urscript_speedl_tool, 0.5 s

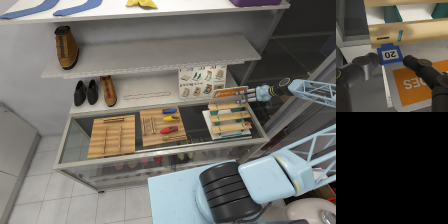R 572 829 739, -32 84 44, -94 -26 -20, 37, tips 0 -32 175, 30 95 176, 0 28 178, -30 94 176. Base. Head -12 53. Camera 1960, 0 80 60, 100 0 0

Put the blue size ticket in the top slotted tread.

speedl(in_tool([0.003, -0.011, 0.017, 0.00, 0.00, 0.00]), a=5)
rq_move(218)
set_thumb([0.000, 0.000, 0.000])
set_index([0.000, 0.000, 0.000])
set_middle([0.000, 0.000, 0.000])
set_ring([0.000, 0.000, 0.000])
set_base([0.000, 0.000, 0.000])
set_head([0.00, 0.00])
